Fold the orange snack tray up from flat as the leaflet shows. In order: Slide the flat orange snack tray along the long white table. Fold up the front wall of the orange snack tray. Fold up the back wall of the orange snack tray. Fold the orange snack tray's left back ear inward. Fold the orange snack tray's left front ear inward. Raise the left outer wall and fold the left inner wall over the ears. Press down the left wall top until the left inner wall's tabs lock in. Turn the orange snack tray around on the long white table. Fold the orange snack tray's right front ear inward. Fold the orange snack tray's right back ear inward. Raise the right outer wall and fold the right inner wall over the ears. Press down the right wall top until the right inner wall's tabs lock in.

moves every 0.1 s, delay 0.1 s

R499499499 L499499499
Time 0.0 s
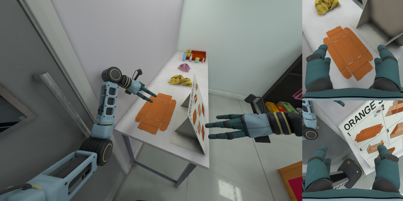C541 R564584302435565540572537558112t519434631i519566631m481566631r481434631e616600226 L496592366565567536551496414112t519566631i519434631m481434631r481566631e450603287 E505541

R500500500500499498500 L501502500500498500500
R502501501501496495500 L504507502499495501500
R505502503502492491500 L508514505499489502500
R507503505503489487500 L513522508498484503500
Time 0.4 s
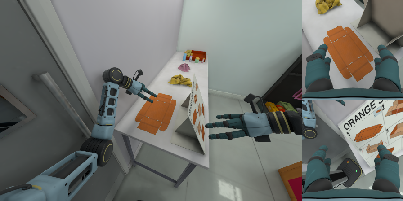C541 R564585302436567538572533561112t519434631i519566631m481566631r481434631e617598227 L497594367563568538555496417112t519566631i519434631m481434631r481566631e451603286 E505541

R509504507503487483500 L517528510498479504500
R510504508504486481500 L519532511497477504500
R511504508504485481500 L520535513498476505500
R511504508504485481500 L520538514498476505500
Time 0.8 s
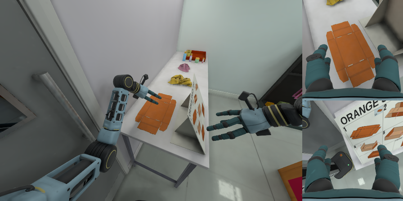C541 R568587305445577532566517573112t519434631i519566631m481566631r481434631e622590231 L503604371549572549573496432112t519566631i519434631m481434631r481566631e456606283 E505541

R511504507503486482500 L521541515498476505500
R510504506503487484500 L522545516498477504500
R507503504503490487500 L520548517498481504500e510494502
R505502503502493491500 L516548517499486503500e505493505
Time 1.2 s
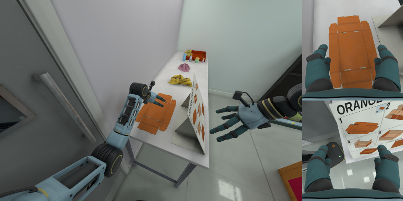C541 R571588307455585527556504583112t519434631i519566631m481566631r481434631e624582235 L509618377532576557588499452112t519566631i519434631m481434631r481566631e462606281 E505541

R502501501501496494500 L511547515499491502500
L507546514
L505539511
R499499499 L503530507
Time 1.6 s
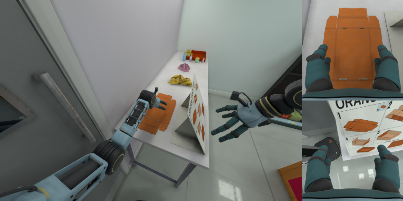C541 R572589308459587526554500584112t519434631i519566631m481566631r481434631e625581236 L513633382526577558591500459112t519566631i519434631m481434631r481566631e463604283 E505541

L501518504
hold
R499499499 L499504500
hold
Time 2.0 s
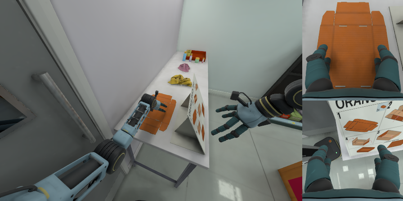C541 R572589308459587526553500584112t519434631i519566631m481566631r481434631e625581236 L513637383526577558591500459112t519566631i519434631m481434631r481566631e463603283 E505541

L499500499
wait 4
R498499498 L498498498
hold
hold
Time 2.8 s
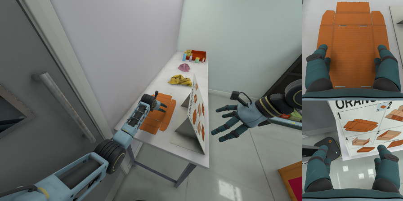C541 R572588308459587526553500584112t519434631i519566631m481566631r481434631e625581236 L513637383526577558591500459112t519566631i519434631m481434631r481566631e463603283 E505541

R498499498
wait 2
R499499499500499499500 L499500499
R501500500501497497500 L499504500
R503501501501495494500 L499509501
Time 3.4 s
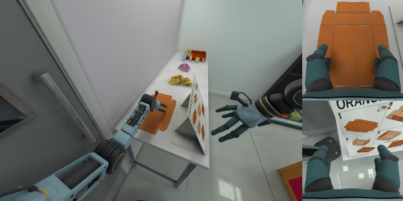C541 R572588308459588526553499585112t519434631i519566631m481566631r481434631e625581236 L513638383526577558591500459112t519566631i519434631m481434631r481566631e463603283 E505541

R506503503502491490500 L500514502
R508504505503488485500 L500516503
R509504507504486482500 L500513502
R510505508504485481500e500488514 L499508500
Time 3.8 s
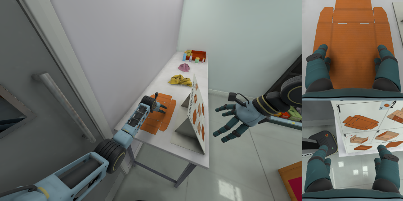C541 R575590309469592524542491590112t519434631i519566631m481566631r481434631e625579240 L513642384526577558591500459112t519566631i519434631m481434631r481566631e464603283 E505541

R510505508504485481500e500489512 L496504494501499500500
R510505507504485480500e500488511 L492502486501498500500
R510505507504485481500e500490509 L487502474500497500500
R510505507503485481500e499492510 L482502464500496500500
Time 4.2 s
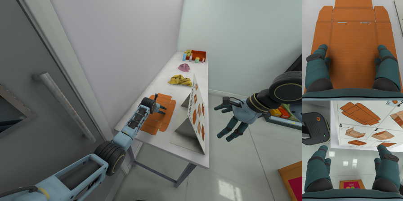C541 R579592312485596524523480595112t519434631i519566631m481566631r481434631e625575243 L512643381525576560592500461112t519566631i519434631m481434631r481567631e462607280 E505541

R510505507503485481500 L480502459500496500500
R510505507503485481500 L481502458500495500500
R510505507504485481500e499496506 L482502459499495500500
R509505507504485482500e500493504 L484502459499495500500e487522468
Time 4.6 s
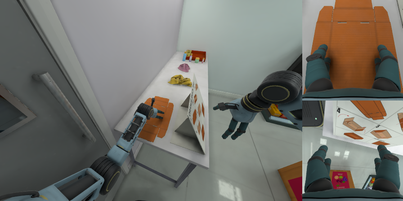C541 R583594315500597526502474597112t519434631i519566631m481566631r481434631e624574246 L506643369522576561594500465112t519566631i519434631m481433631r481567631e458617269 E505541

R509505507504485482500e501493502 L484501460499495500500r500499500
R509505506504486482500 L485502459499494500500r500499501
R510505507504486481500 L485501458499494500500m500501501
R510505507504485481500 L486502455499493500500r500499501
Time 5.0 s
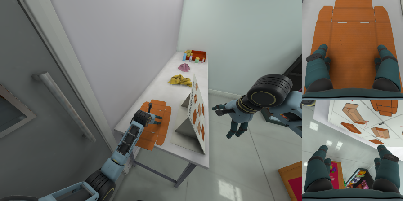C541 R586596317515594531481472594112t519434631i519566631m481566631r481434631e625572246 L501643356519576562596500471112t519566631i519434631m481433631r481566631e454623258 E505541

R511506507504485480500 L487502455500493500500
R511506507504484480500 L488502456500493500500m500502500
R510507507504484480500 L490502464499494500500r500499500
R510506507503484480500 L492502473
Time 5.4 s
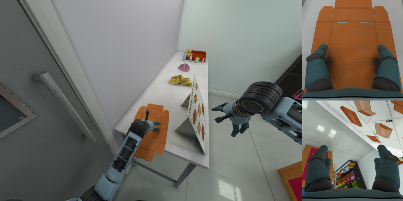C541 R590598320528588539459474587112t519434631i519566631m481566631r481434631e625572246 L498643343515576563597500477112t519566631i519434631m481433631r481566631e452626246 E505541

R509505506503486482500 Lr500498500
R508505505503488484500 Lm500502501
R506503504502491488500 L498501496500499500500
R504502502502493492500
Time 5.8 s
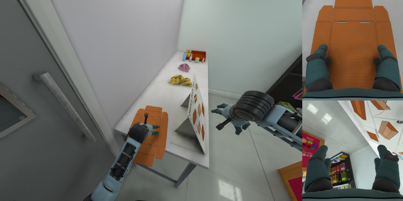C541 R594599323538580546443481580112t519434631i519566631m481566631r481434631e625572244 L497643340513576563598500479112t519566631i519434631m481433630r481566631e452627243 E505541

R502501501501496495500 L499501498m500503501
hold
hold
Lm500503502
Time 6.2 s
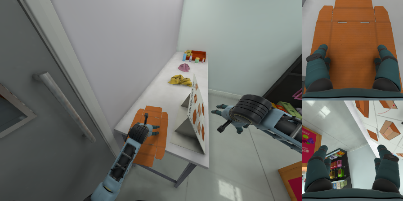C541 R595600323539578548439483578112t519434631i519566631m481566631r481434631e626572243 L497643339513576563598500480112t519566631i519434631m481433631r481566631e452627243 E505541

hold
Lr500498501
Le496500503
Lm500504501e489500507
Le482499512
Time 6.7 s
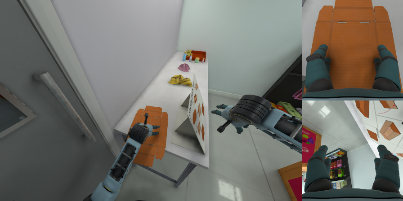C541 R594600323539578548439483578112t519434631i519566631m481566631r481434631e626572243 L497643339513576563598500480112t519566631i519434631m481433631r481566631e451627244 E505541

L499500499e481499514
L499493501r500498501e491499511
R499499499 L500485501
L508474495m500501500
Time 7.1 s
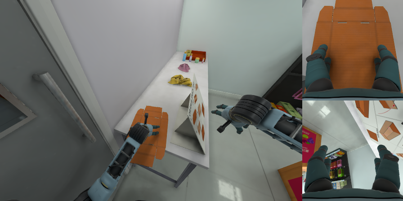C541 R595600323539578548439483578112t519434631i519566631m481566631r481434631e626572243 L497641339513576563598500480112t519566631i519434631m481436632r481565631e447627247 E505541

L517469484m500498499r500501500
L525473470500502500500
L528480458500504500500
L528487448500507500500
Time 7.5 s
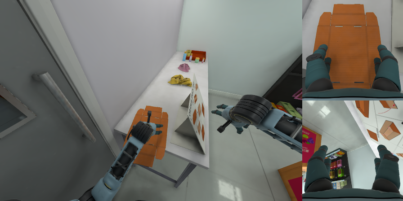C541 R595600323539578548439483578112t519434631i519566631m481566631r481434631e626572243 L504633332514576563598500478112t519566631i519434631m481435631r481566631e451626246 E505541

L527491441500508500500e499503474
L525493437500510500500e494503473
L524495436499511500500e492502473
L521496441499510499500e492501475
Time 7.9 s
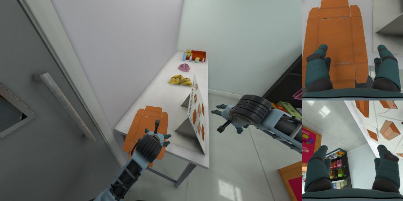C541 R594600323539578548439483578112t519434631i519566631m481566631r481434631e626572243 L512630313520576562595501469112t519566631i519434631m481435631r481566631e450628237 E505541

L517497449499509499500
L512499462499507500500
L507499474
L504499485
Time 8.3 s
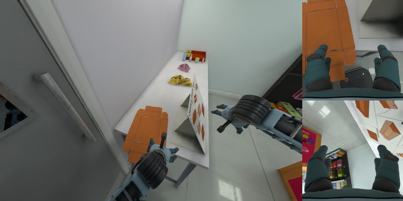C541 R594600323539578548439483578112t519434631i519566631m481566631r481434631e626572244 L517630300525576559592500461112t519566631i519434631m481435631r481566631e448628232 E505541

hold
L500500497500501500500
hold
L499500499
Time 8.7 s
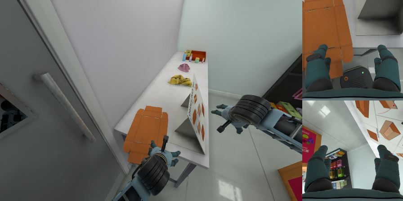C541 R594600323539578548439483578112t519434631i519566631m481566631r481434631e626572243 L518630298525577559592500460112t519566631i519434631m481435631r481566631e448628231 E505541

hold
hold
hold
L499500499
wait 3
R499495499e500496500 L499497499e500497501
R499490499e500490500 L499491499e500491501
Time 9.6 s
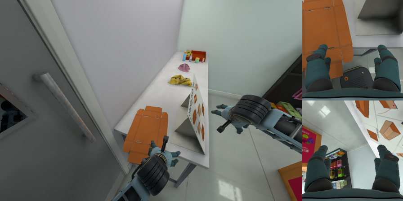C541 R594600323539578548439483578112t519434631i519566631m481566631r481434631e626572243 L518630298525577559592500460112t519566631i519434631m481435631r481566631e448628231 E505541

R499482499e500483500 L499483499e500483501
R499475499e500477500 L499475499e501477501
R498468499e500473501 L499468499e503473501
R498465499e500471501 L499466499e504472501
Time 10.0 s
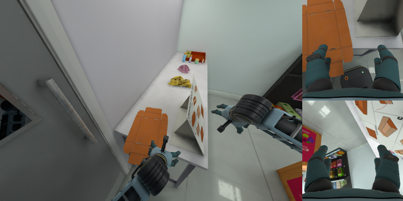C541 R594599323539578548439483578112t519434631i519566631m481566631r481434631e626572244 L518629298526577559592500460112t519566631i519434631m481435631r481566631e448628231 E505541

R499467499e500471501 L499467499e503472501
R499469499e500472500 L499470500e502472501
R499472499e500473499 L499472500e500472500
R499472499e500472499 L499472499e499472500
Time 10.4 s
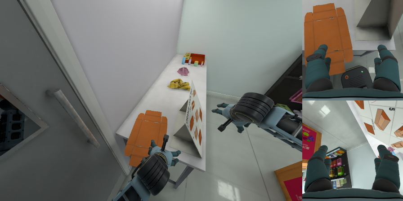C541 R594598323539578548439483578112t519434631i519566631m481566631r481434631e625571244 L518628298525577559592500460112t519566631i519434631m481435631r481566631e449628231 E505541

R499472499e500472499 L499472499e499472500
R499471499e500472500 L499472499e500472500
R499471499e500472500 L499472499e500472500
R499472499e500472500 L499472499e500472500
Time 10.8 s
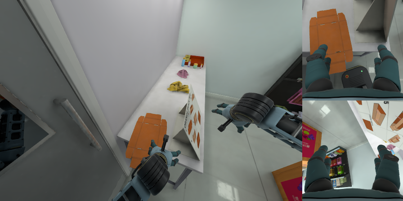C541 R594598323539578548439483578112t519434631i519566631m481566631r481434631e625571244 L518628298526577559592500460112t519566631i519434631m481435631r481566631e449628231 E505541

R499471499e500472500 L499471499e500472500
R499472499e500472500 L499472499e500472500
R499471499e500472500 L499471499e500472500
R498471499e500472500 L499472499e500472500
